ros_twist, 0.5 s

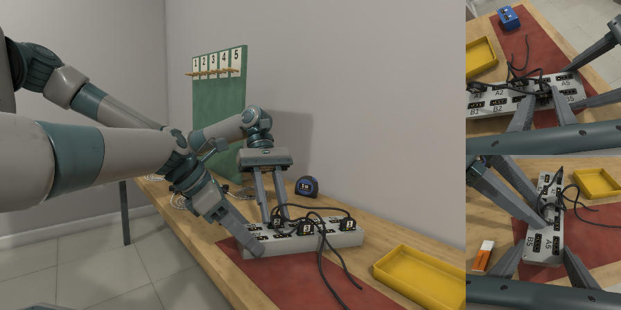R 717 100 28, 61 27 -74, 40 -91 0, 75. L 765 142 59, 27 -59 -76, -91 -41 -1, 34. Camera 761 -369 321, -18 95 -24, 98 19 3

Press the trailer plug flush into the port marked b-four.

right_twist: {linear: {x: 0.000, y: -0.001, z: 0.000}, angular: {x: 0.00, y: 0.00, z: 0.00}}
right_gripper: {position: 0.065}
left_twist: {linear: {x: 0.012, y: 0.001, z: 0.047}, angular: {x: -0.08, y: -0.09, z: 0.00}}
left_gripper: {position: 0.000}
